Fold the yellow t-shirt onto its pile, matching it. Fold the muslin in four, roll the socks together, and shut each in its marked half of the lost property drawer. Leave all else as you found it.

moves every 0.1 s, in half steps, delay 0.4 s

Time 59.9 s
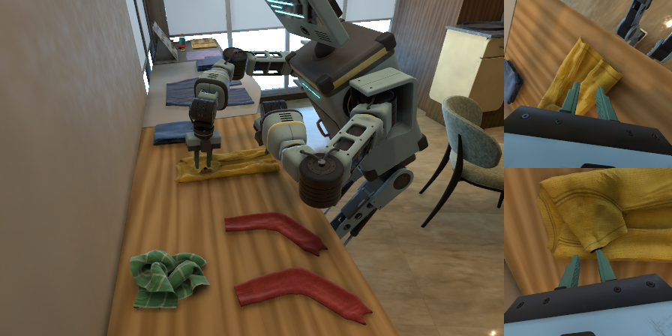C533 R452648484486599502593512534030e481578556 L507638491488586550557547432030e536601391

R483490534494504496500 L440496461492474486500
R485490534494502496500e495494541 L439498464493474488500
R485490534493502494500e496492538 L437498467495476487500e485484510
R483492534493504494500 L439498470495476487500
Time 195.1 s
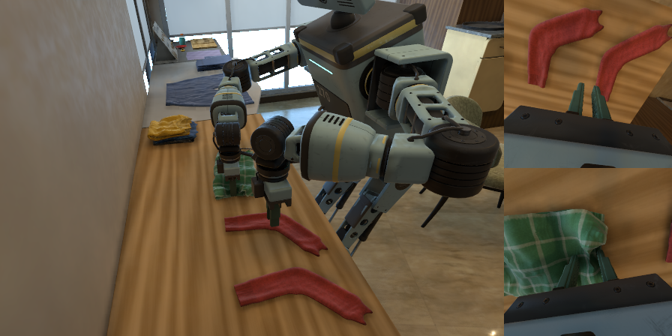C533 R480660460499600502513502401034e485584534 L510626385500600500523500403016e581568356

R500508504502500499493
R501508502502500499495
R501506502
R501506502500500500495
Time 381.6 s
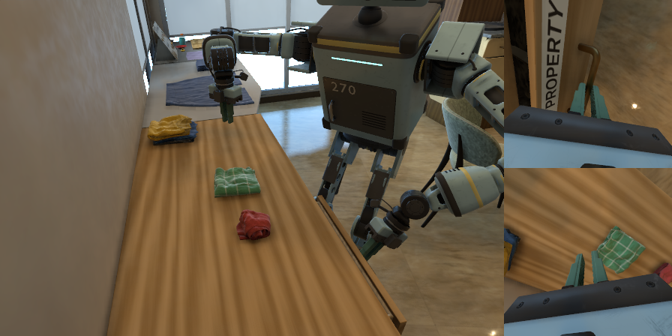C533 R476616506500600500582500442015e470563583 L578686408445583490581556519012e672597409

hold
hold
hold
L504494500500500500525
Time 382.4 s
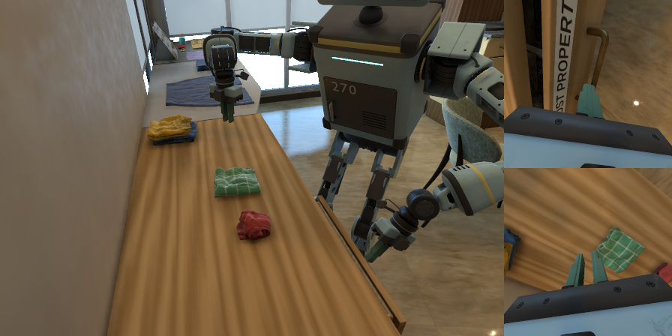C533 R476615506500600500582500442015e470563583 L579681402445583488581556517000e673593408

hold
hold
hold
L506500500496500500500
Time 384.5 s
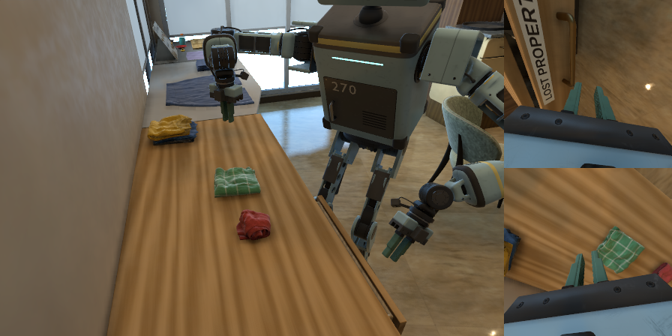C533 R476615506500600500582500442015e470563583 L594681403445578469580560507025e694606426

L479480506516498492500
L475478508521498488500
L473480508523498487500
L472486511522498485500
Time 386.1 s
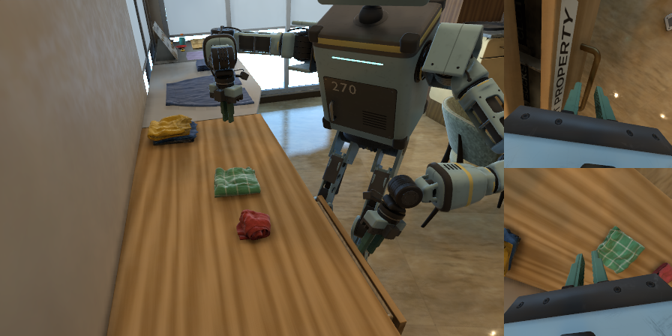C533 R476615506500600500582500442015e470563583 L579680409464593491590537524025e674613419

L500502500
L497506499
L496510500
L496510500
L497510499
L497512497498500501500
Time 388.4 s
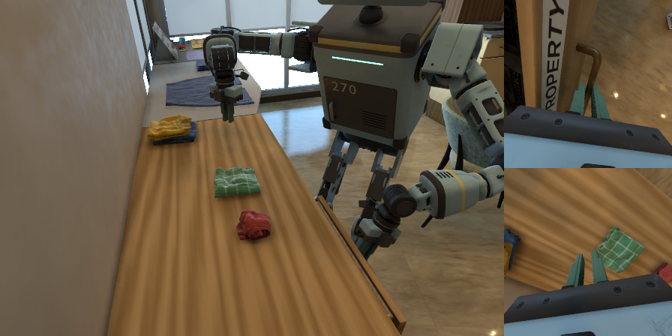C533 R476615506500600500582500442015e470563583 L577687409464593491590537523012e670617420

hold
L499498498
L504498500
L512498502
L519498503
L531498507
L547498511
L555498515
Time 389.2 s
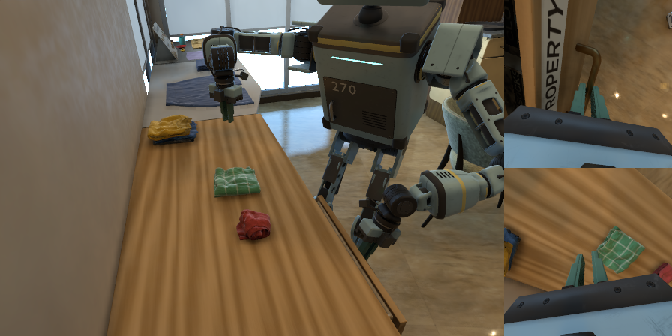C533 R476616506500600500582500442015e470563583 L577687409463593491590538522012e671617420

L558498516
L556498517
L556498517
L556498517
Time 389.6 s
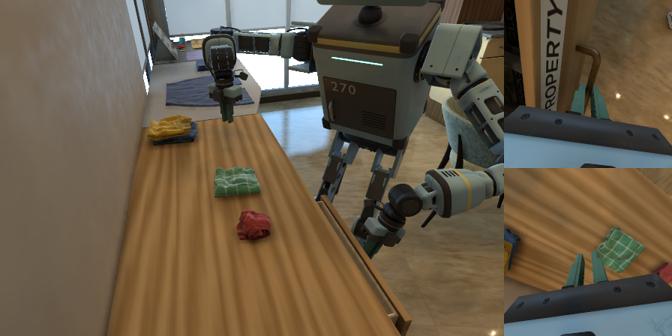C533 R476616506500600500582500442015e470563583 L582687410462592490589539522012e677614421

L559498518
L557498519
L557498520
L556500521
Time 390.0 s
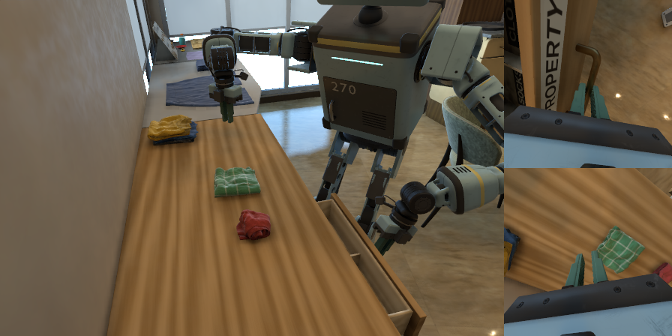C533 R476616506500600500582500442015e470563583 L591687412462592490589540522012e685610422

L556500521
L558500522
L558500522
L556500523503498497500
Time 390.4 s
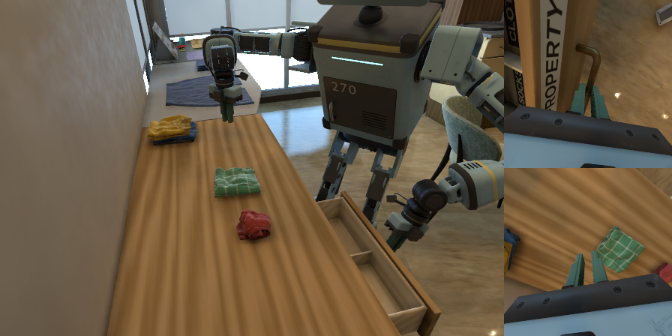C533 R476616506500600500582500442015e470563583 L600687414462592490589540522012e692605423

L557500525
L557500525
L555500526503500497500
L551500525
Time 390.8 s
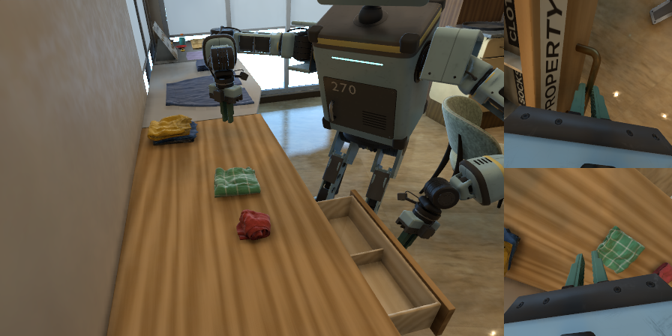C533 R476616506500600500582500442015e470563583 L609687416461592489589540522012e698599424

L541500523
L531500520503502497500
hold
hold
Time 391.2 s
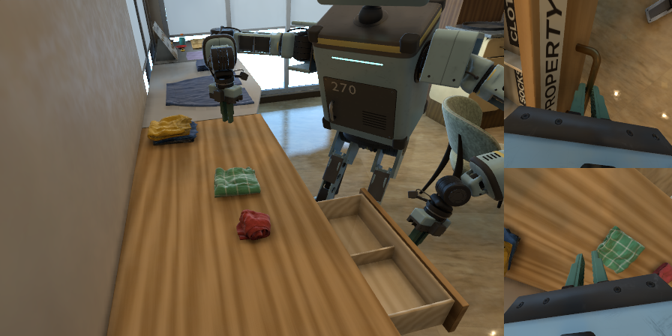C533 R476616506500600500582500442015e470563583 L618687418461591489589541521012e702593426

hold
L501500502500500500500
hold
hold
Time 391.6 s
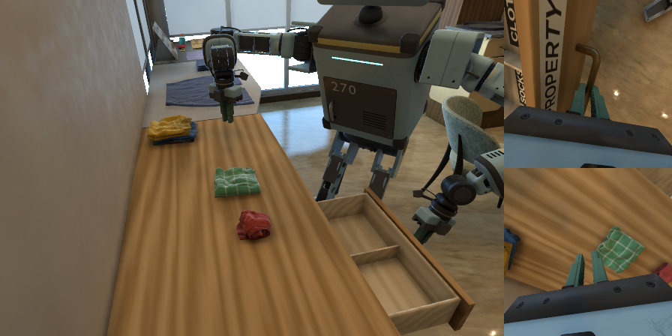C533 R476616506500600500582500442015e470563583 L620687419461591489589541521012e703591426

hold
L500500500
R500500500
hold
hold
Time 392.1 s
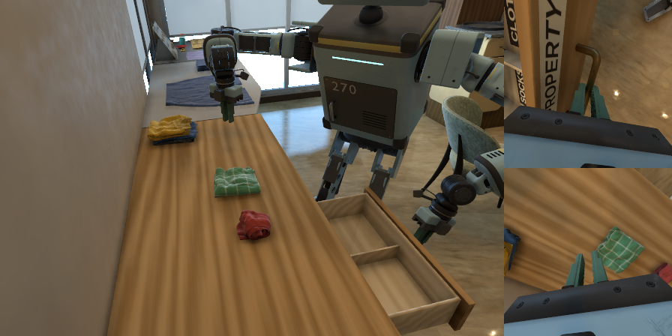C533 R476616506500600500582500442015e470563583 L620687419461591489589541521012e703591426

L499500498500500500514
hold
hold
hold
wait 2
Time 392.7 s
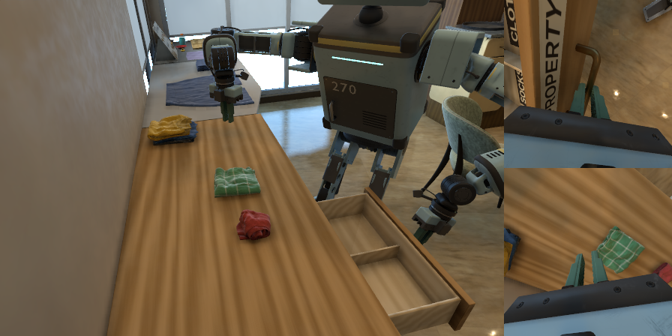C533 R476615506500600500582500442015e470563583 L620687418461591488589541521025e703591426

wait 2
L516488513504500494500
L528474523506500493500
L528454517504500494500
L522440506504498494500
L510434494503500492500
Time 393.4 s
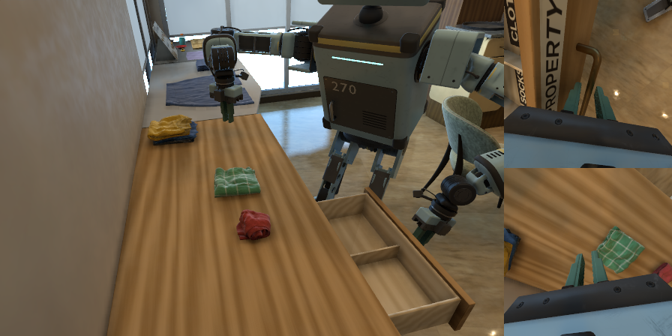C533 R476616506500600500582500442015e470563583 L620687419461591489589541521026e703591426

L500436485505504490500
L498436477503506490500
L497440475503508490500
L489450477502512488500
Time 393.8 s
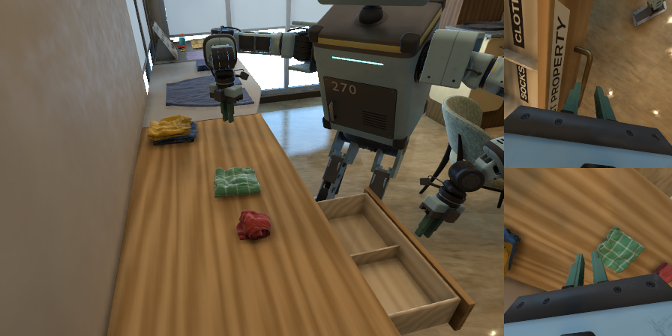C533 R476615506500600500582500442015e470563583 L626674421467594492591534523026e707578425

L477458481500518485500
L466462483502520484500
L457462483502520484500
L448464484501518487500
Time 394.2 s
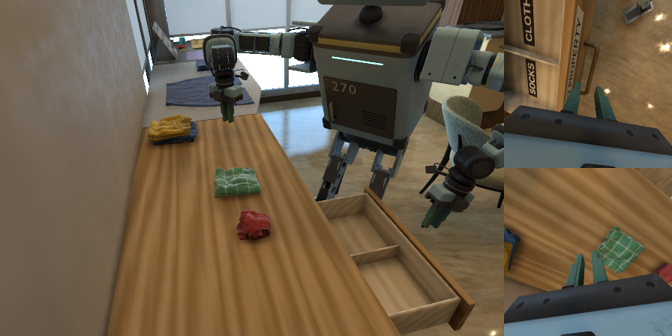C533 R476615506500600500582500442015e470563583 L625662416474596496595526518026e707572424

L447466484501516487500
L444466483501516487500
L446468483501516487500
L456474487501512491500
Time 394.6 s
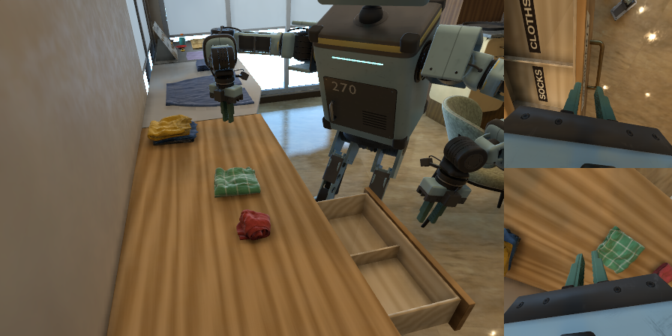C533 R476616506500600500582500442015e470563583 L616653413485599500599515503026e699585420

L468482491500508494500
L485492495
L495498498
hold
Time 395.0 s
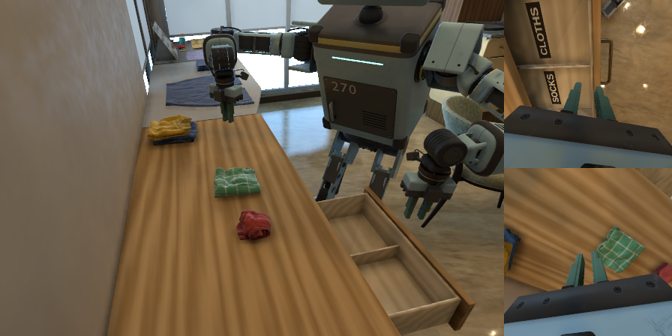C533 R476616506500600500582500442015e470563583 L606647410493600502599507493026e688595415

hold
hold
hold
L503500501
L503502501
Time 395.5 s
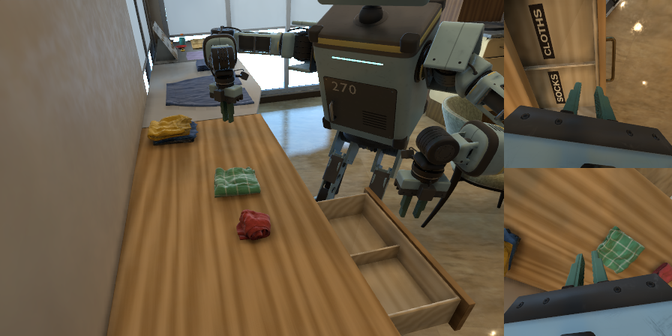C533 R476616506500600500582500442015e470563583 L603645409495600502599505490026e681598413

hold
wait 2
B500498498
B499492490
B498484479
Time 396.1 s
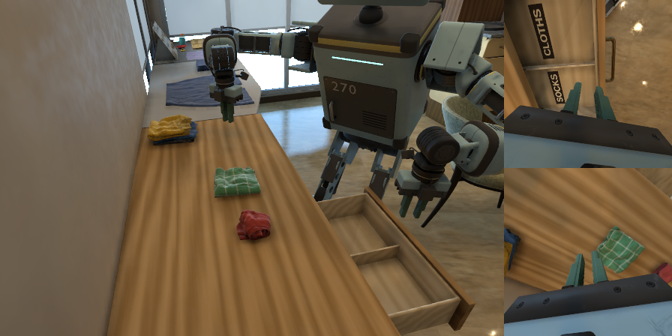C533 R476616506500600500582500442015e470563583 L603645409495600502599505490026e682598413

B498476470
B498472464
L498498501 B498471463
B497473466
B498479473
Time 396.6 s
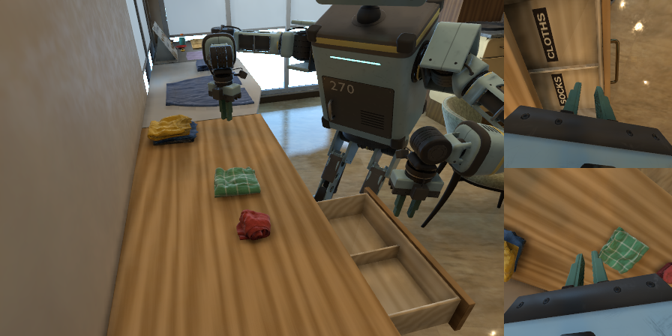C533 R474615512500600500580500440015e469563590 L597646411495600503599505487026e676598414

B499487483
B500495493
hold
hold
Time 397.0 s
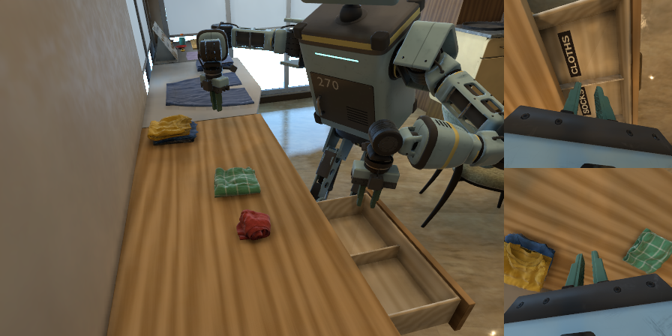C533 R463616536500600500573500431015e468563613 L575645422496600503597505477026e654598416

hold
hold
hold
hold
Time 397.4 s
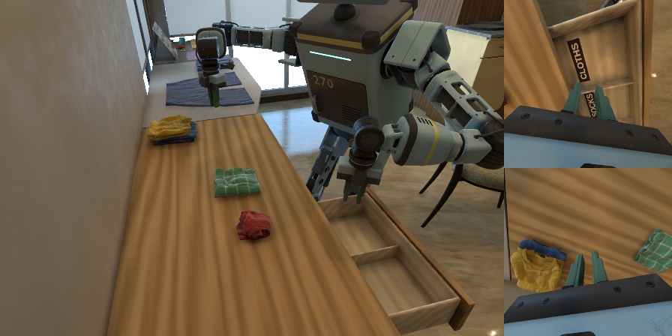C533 R461616543500600500571500429015e468563620 L569645425496600503596505474026e648597417

L498500501500500500520
L483496507500506500500
L465494514500512500500
L444490522501518502500
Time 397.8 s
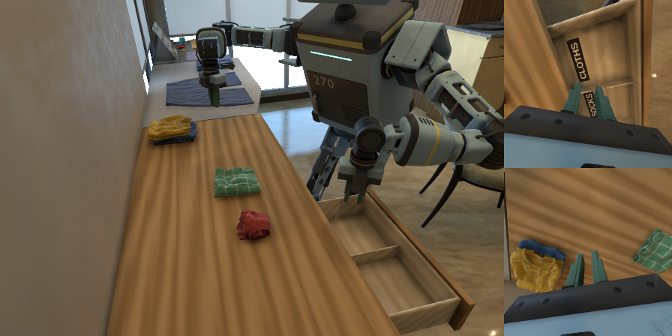C533 R461616543500600500571500429015e468563620 L569645426496600503596505474026e648597417

L427488528501522502500
L421486533501524502500
L421488533499526503500
L420490531499528503500
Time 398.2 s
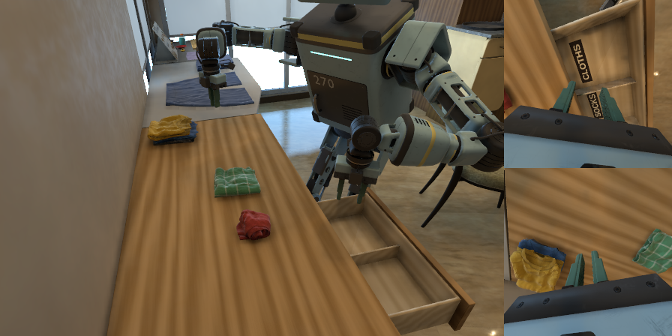C533 R461615543500600500571500429015e468563620 L566645427496600503595505470046e644599416

L418490532501528502500e413490502
L420492531501528502500e417482502
L420492531499530503500
L420496531499530503500
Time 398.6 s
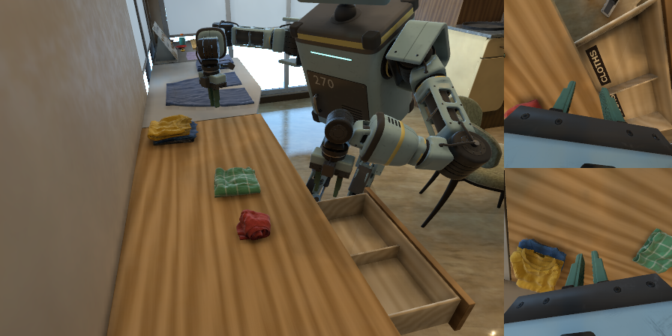C533 R461616543500600500571500429015e468563620 L547642434495600504587507451046e621605417

L420496531501532502500
L421498529501532502500
L419500530501532502500
L419502530501532502500
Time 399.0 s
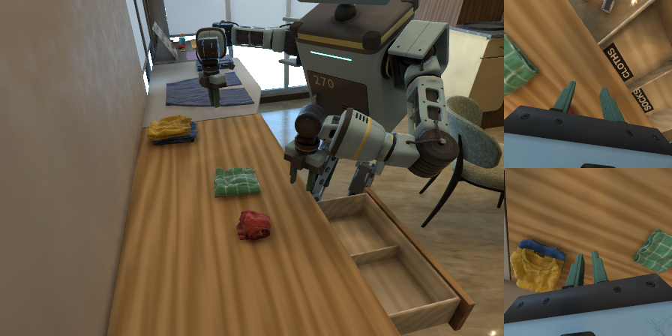C533 R461616543500600500571500429015e468563620 L529640441495600506574508433046e602602419

L421506529501532502500
L422510526501532502500
L422512526501534502500
L426516525501534502500
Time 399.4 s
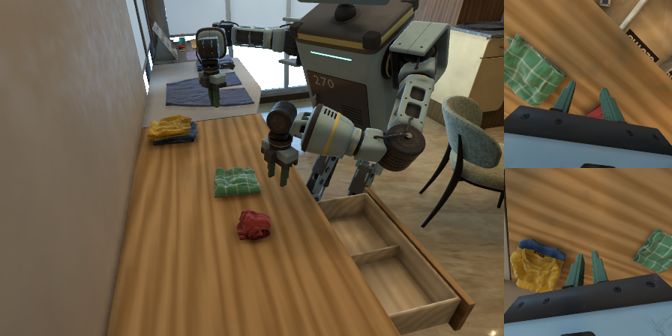C533 R461615543500600500571500429015e468563620 L514640447496600507558509419046e589600424

L432516523501534502500
L449516518501528502500
L466512511501520502500
L483508505
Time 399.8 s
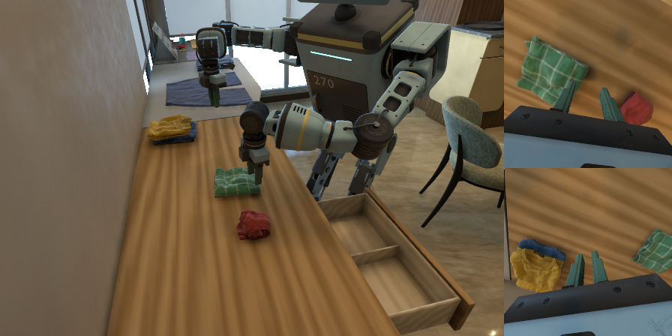C533 R461615543500600500571500429015e468563620 L495642453497600510533510406046e570595436

L494502500
L499500498498500501500
hold
L500502500
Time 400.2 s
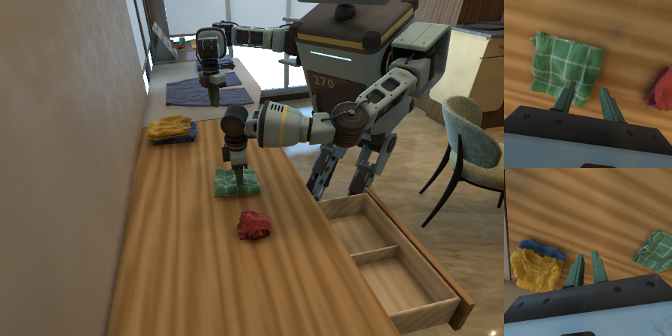C533 R461616543500600500571500429015e468563620 L485645457499599511514511402046e562593444

L500508500
L501518502
L501528502500502500500
L500536500
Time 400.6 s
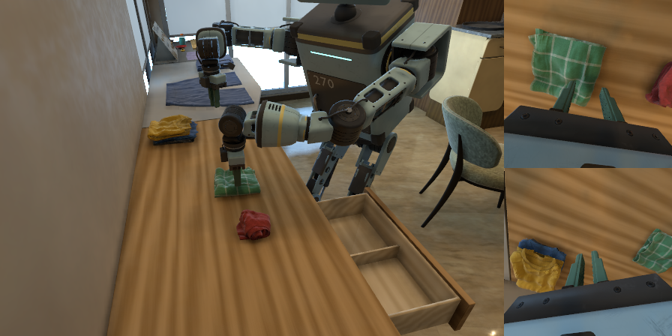C533 R461616543500600500571500429015e468563620 L484645457498599510514510402046e562593444

L502540499
L502538499500502500500
L500532500
L500522500
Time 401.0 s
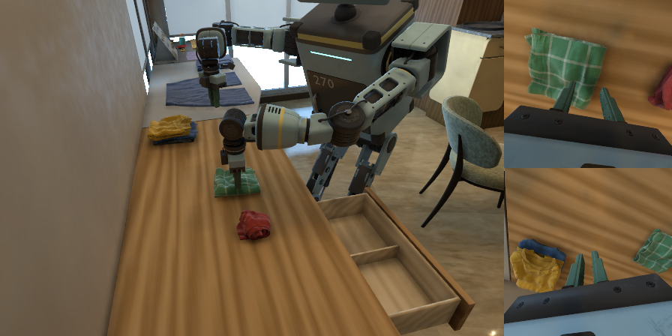C533 R461616543500600500571500429015e468563620 L484649457499599510514510401046e562594445

L500512500
hold
hold
hold
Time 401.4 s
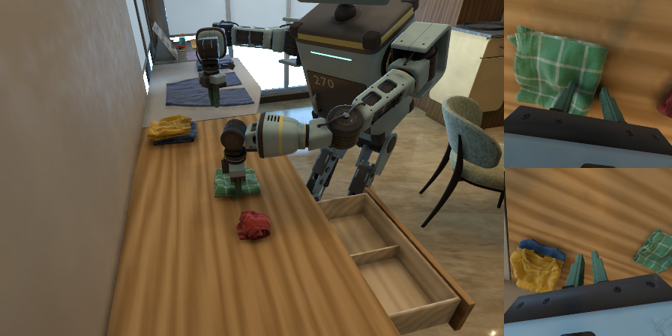C533 R461616543500600500571500429015e468563620 L484657457499599510513510401046e562597447

hold
hold
hold
L497498499
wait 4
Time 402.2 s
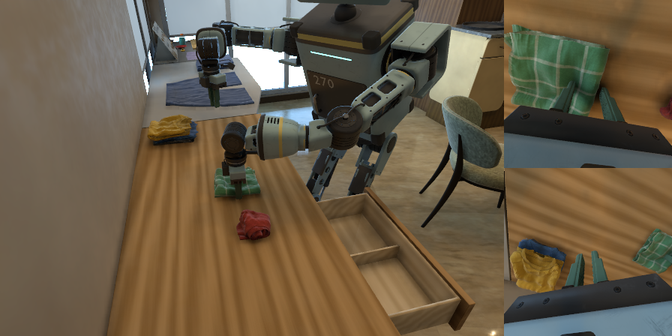C533 R461616543500600500571500429015e468563620 L484658457499599510513510401046e562598447

L500502500
L501506502
L501506502
L500506500
L500506500
L500506500
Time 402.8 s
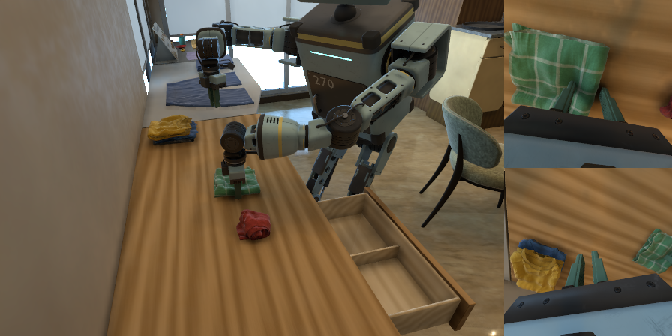C533 R461616543500600500571500429015e468563620 L484658457499599510513510401046e561597447

L500506500
hold
hold
L501506502500500500493
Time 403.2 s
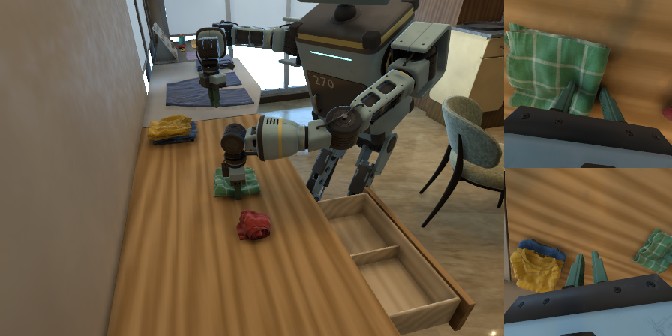C533 R461615543500600500571500429015e468563620 L484660457499599510513510401046e561598448

L500504506
L498504512503500501493
L497502514
L498502516502500499493
L497502514
